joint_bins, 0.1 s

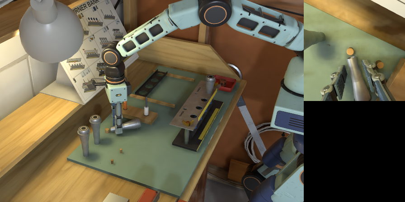R joints -33 63 -21 68 23 54 -31, 610 233 41, 0 0 -100, 65 -76 0, 38. Torso joints 379. Base. Camera 55 1199 835, 34 -78 -53, -91 -41 2

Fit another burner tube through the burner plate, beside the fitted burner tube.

128 128 128 128 128 128 128 70 128 128 128 128
